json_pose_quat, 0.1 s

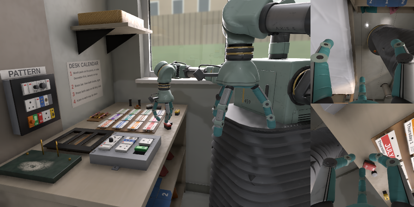R 383 -292 76, 1 0 -100, 1 -100 0, 39, tips 0 -28 147, 24 14 147, -24 14 147. L 359 220 228, 0 0 -100, 0 -100 0, 142, tips 0 82 147, 71 -41 147, -71 -41 147. Base. Camera 666 627 398, -24 -94 -24, -97 26 -3
{"right": {"position": [0.383, -0.292, 0.076], "rotation": [0.000, -1.000, -0.003, -0.004], "gripper": 0.039, "thumb": [0.000, -0.028, 0.147], "index": [0.024, 0.014, 0.147], "middle": [-0.024, 0.014, 0.147]}, "left": {"position": [0.359, 0.220, 0.228], "rotation": [0.000, -1.000, 0.000, 0.001], "gripper": 0.142, "thumb": [0.000, 0.082, 0.147], "index": [0.071, -0.041, 0.147], "middle": [-0.071, -0.041, 0.147]}, "base": [0.000, 0.000, 0.000]}

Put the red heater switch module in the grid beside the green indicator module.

{"right": {"position": [0.351, -0.332, 0.065], "rotation": [0.000, -0.998, -0.067, 0.002], "gripper": 0.040, "index": [0.024, 0.013, 0.147], "middle": [-0.023, 0.014, 0.146]}, "left": {"rotation": [0.001, -1.000, -0.001, 0.001]}}
